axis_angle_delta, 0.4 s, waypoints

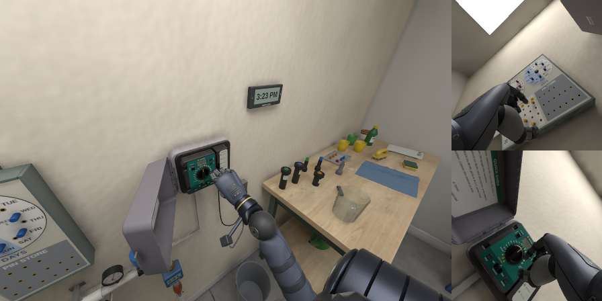R 505 -266 1198, 94 -14 -32, 35 31 88, 11, tips 15 28 125, 15 65 126, 6 44 75, -10 40 66, -21 39 60. L 436 325 987, 100 -2 0, 0 -1 -100, 34, tips 15 -13 124, 15 -80 125, 7 -43 74, -10 -40 66, -22 -39 59. Base. Head -35 29. Camera 124 -52 1554, 72 -50 -48, -57 -82 0

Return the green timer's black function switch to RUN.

right position: 1.1 2.8 -5.9; rotation: 0.57 0.23 0.79 0.1; gripper: 1.1; thumb: 0.1 0.0 -0.1; index: 0.0 0.0 0.0; middle: 0.0 0.0 0.0; ring: 0.0 0.0 0.1; little: 0.0 0.1 0.0
left position: 0.0 0.0 0.0; gripper: 3.4; thumb: 0.0 0.0 0.0; index: 0.0 0.0 0.0; middle: 0.0 0.0 0.0; ring: 0.0 0.0 0.0; little: 0.0 0.0 0.0
